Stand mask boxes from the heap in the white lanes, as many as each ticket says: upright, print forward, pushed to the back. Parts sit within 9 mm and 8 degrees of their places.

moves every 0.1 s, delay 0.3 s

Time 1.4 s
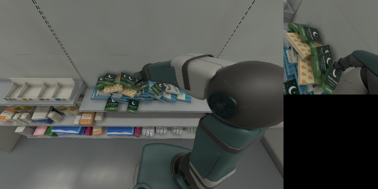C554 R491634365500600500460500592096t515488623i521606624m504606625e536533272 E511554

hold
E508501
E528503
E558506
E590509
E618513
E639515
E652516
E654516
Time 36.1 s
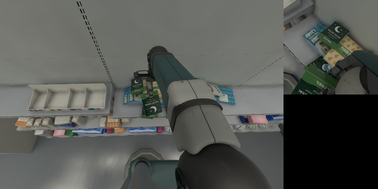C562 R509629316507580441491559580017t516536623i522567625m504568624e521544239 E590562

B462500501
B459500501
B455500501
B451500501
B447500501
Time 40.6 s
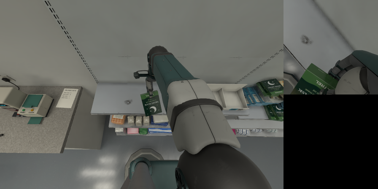C562 R509629316507580441491559580016t516536623i521567625m504568624e521544239 E590562

hold
hold
hold
hold
R506515502499503500500t502519493i499486496m500495499
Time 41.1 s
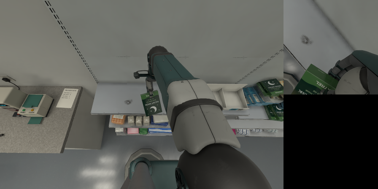C562 R509629316507580441491559580017t515536623i521566625m504568624e521544239 E590562

R511532504498506500500t502517494i499488496
R516545506497509500500t502515495i499489497m500496499
R519552507497511500500t502514495i500490497m500497499
R521556507497511500500t502514495
R521557506496511500500t502513496i500491498
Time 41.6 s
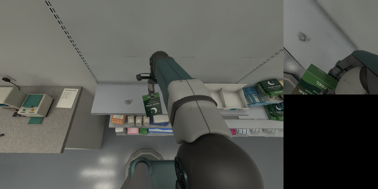C562 R512638317503579439496561579017t515535623i521566625m504568624e522546243 E590562

R519556508497510500500t502512496
R516554511498509500500i499492498
R511547514499506500500m500498500
R506539517t501511497
R503531515i500492498
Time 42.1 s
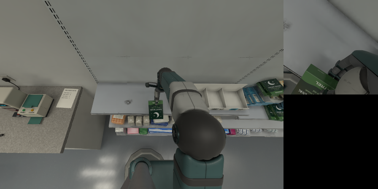C562 R523671322490574434513567573017t516535624i521567625m504568624e527565260 E590562

R501523510i500493498
R500513505t503510497
R500505502t503509497i499492498
Rt503510497
Rt503512496i499490497
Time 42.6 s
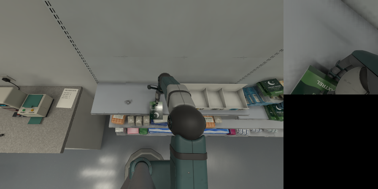C562 R525686328489574434515567572020t515534624i521568625m504570626e529578267 E590562

Rt502509497i500492498
R500500502t501503499i500497499m500499499
R500501505t500499500i500501500m500501500
R501501508t500497500i500504500m500504500
R502502509501501500500t500496500i500505500m500505500
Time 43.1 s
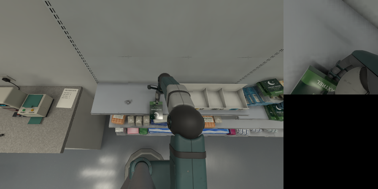C562 R525686329489574433515568572021t515533623i521569625m504570626e529580268 E590562

R502501511t500491501i500504500
R502499511t501491501
R501493508t501494501i500498500m500499500
R500484504m500496500
R500475498501498500500
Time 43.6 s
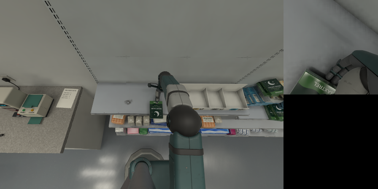C562 R526687334488574434515567573035t515525624i521575626m504576626e529584269 E590562

R499470492501493500500
R497476482503482501500
R496486473505471501500
R496493468506465501500
R496497468507462500500
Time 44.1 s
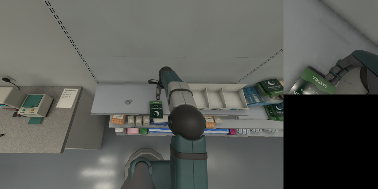C562 R526675332496576435505565576036t515521625i521572625m504572626e528574265 E590562

R496499469507462499500
R496500471507462498500
R496501475506462498500
R497502479506463497500
R498504482507463496500
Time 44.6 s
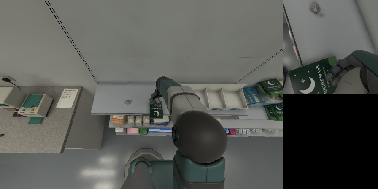C562 R525674316535583458453555569036t515521625i521572625m504572626e525556253 E590562

R498505483507463495500
R498505483507463494500
R499505482507463493500
R500505482507463492500
R500505483508463491500
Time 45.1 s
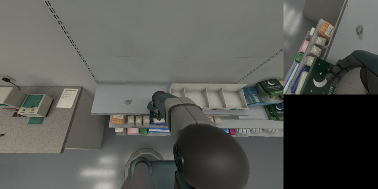C562 R525676308556583498423554534036t515521625i521572625m504572626e523550247 E590562

R500506483508464490500
R501507483508464489500
R502509483508464488500
R502510485509465487500
R503513487509466486500
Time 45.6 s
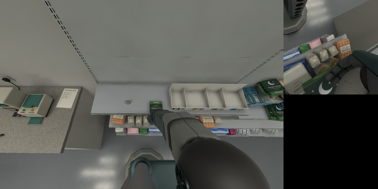C562 R524678301552570549425565488036t515521625i521572625m504572626e522545240 E590562

R503516488509466485500
R503517490509468484500
R503517492508471484500
R503518498506477487500
R502518503505484490500
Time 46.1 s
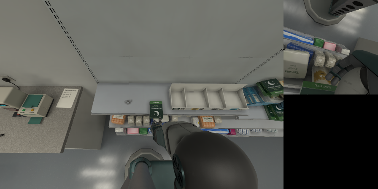C562 R524685295520546587467586462036t515521625i521572625m504572626e522549246 E590562

R501512503503492495500
hold
hold
hold
R501499509
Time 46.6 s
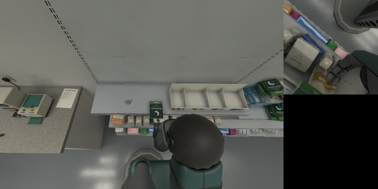C562 R524692295503537593490592463036t515521625i521572625m504572626e522557253 E590562

R501499518
R501499521
R500499520
R500499518500501500500
R500500516
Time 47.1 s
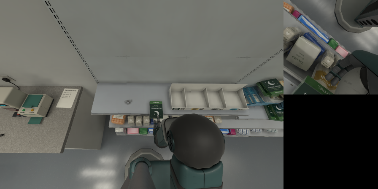C562 R525692301503537593490592463036t515521625i521572625m504572626e523557254 E590562

R500500509
R500500503
hold
hold
hold
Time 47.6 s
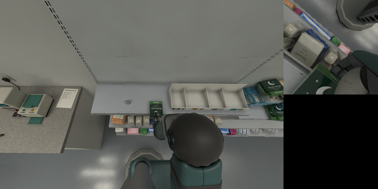C562 R525692307504537593490592463036t515521625i521572625m504572626e523558254 E590562

Rt500506500i500495500m500494500
hold
Rt500506500i500494500m500494500
Rt500506500i500494500m500499499
Rt500505500i500494500
Rt500500499i500497500
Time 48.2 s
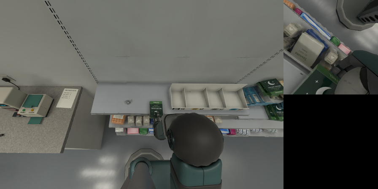C562 R525692308504537593490592463025t516527625i521567626m504567626e523558255 E590562

Rt500509497i500494498m500494499
Rt501519494i499488496m500491498
R500497499499500500500t502526491i499483494m501490497
R500483498493502501500i499484494
R499469497486507503500t503525491i500484494m501491497
R498466498483517507500
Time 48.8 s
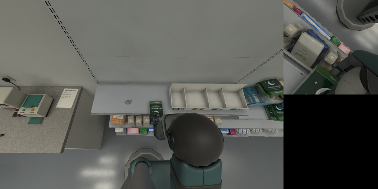C562 R525692308504537593490592463019t515530624i521563625m504565625e523558255 E590562

R497472501483527510500
R497478505484533510500
R497481507486536509500t505524491m500490496
R496481507487537507500
R496482506489538506500
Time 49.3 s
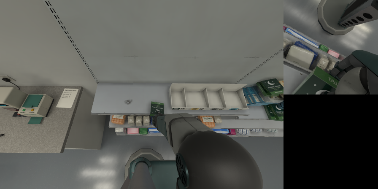C562 R525679307523561576466578448016t514532624i522562625m505565626e522545242 E590562

R497483506493538505500
R498483507496539504500
R499483506498539504500
R500483506500539504500t505524491
R500483506501539504500
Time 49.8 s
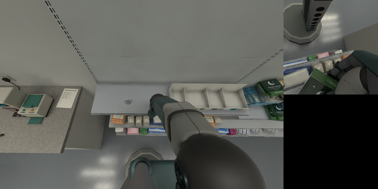C562 R524669308554577534427563474016t515532624i522562625m505564625e522546242 E590562

R501484506500539504500
R501484505501539504500
R502484505504538505500
R502484504509537506500
R502485502513535507500
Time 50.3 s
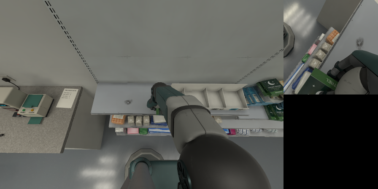C562 R524661310557582490424557531016t516531624i522562625m505563625e523545241 E590562

R503485500517534509500
R503485500519532510500
R503485500520531512500
R503486499520530514500
R503487499520527515500
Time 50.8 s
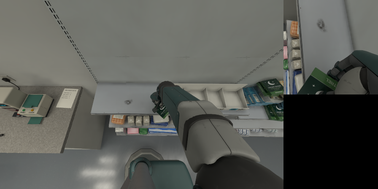C562 R524654311535591477452538579016t516531624i522562625m505563625e525539233 E590562

R503488499518523515500
R503493499510514510500
R502498499503505503500
hold
hold
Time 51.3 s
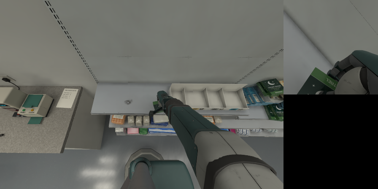C562 R524647312503600503497497600016t516531624i522562625m505563625e527533219 E590562

hold
B507500500
Rt505525490 B518500500
B530500500
B541500499
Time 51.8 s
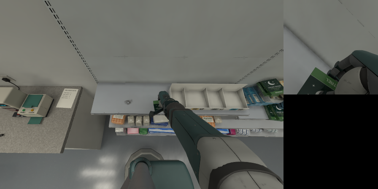C562 R525646312500600505501495600016t516531624i522562625m505563625e528532219 E590562

B551500499
R500499500 B558500499
Rt502524491i498483494 B562500499
B564500498
R500500500500500500500 B563500498
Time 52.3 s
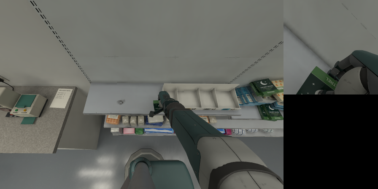C562 R525646312500600505501495600016t518532624i522562625m505562625e528532218 E590562

B559500498
B554500499
B545500499
B535500499
B523500500
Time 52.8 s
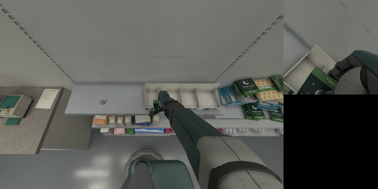C562 R524646312500600505501495600016t518532624i521563625m505562625e529532219 E590562

B510500500
Rt501524491
hold
hold
hold
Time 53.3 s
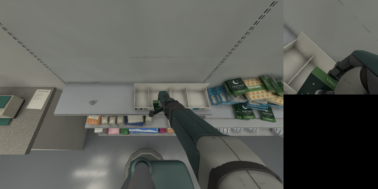C562 R524646312500600505501495600016t518532624i521563625m505562625e526532219 E590562

hold
hold
hold
hold
hold
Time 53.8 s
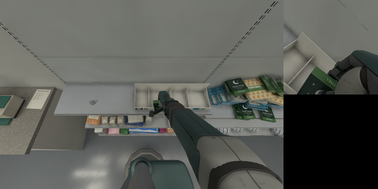C562 R525646312500600505501495600016t517532624i521562625m505562625e527532219 E590562

R491500511502500501500
R480501524504499503500t500524491i499484494
R472503534505499504500
R469503540507499505500
R466503542507499506500
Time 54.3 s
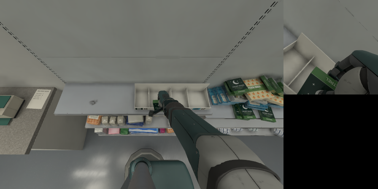C562 R522646316499600507501493600016t517532624i521562625m505562625e526534223 E590562

R466503541507499506500
R469503538507500506500
R473502533506500505500
R478501526505500504500
R483501519504500504500
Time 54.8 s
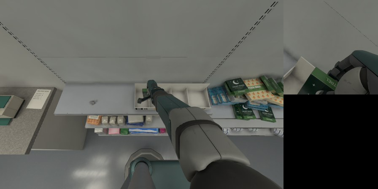C562 R507648335490598517500483599016t516532624i521562625m505562625e522540235 E590562

R490501510
hold
hold
hold
R500499500
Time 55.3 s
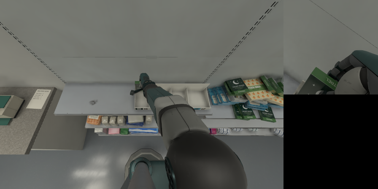C562 R496649348483596524502476597016t516532624i521562625m505563625e518547243 E590562

R500499500
R500499500500501501500
R500501500
R500511501
R500522503
R500529506
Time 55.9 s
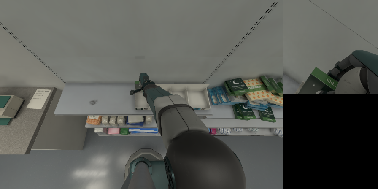C562 R496649348483595524503476597016t516532624i521562625m505563625e518547243 E590562

R500529508
R501524509
R501517509501501501500
R500510505
hold
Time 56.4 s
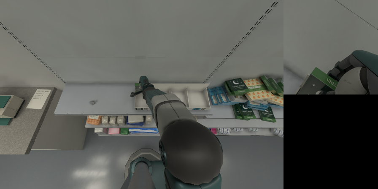C562 R496662351482595524503476597016t516532624i521562625m505563625e517556252 E590562

hold
Rt502518494i499488496m500493497
Rt501506498i500496499m500498499
Rt500499500i500501500m500501500
Rt500497500i500503500m500503500
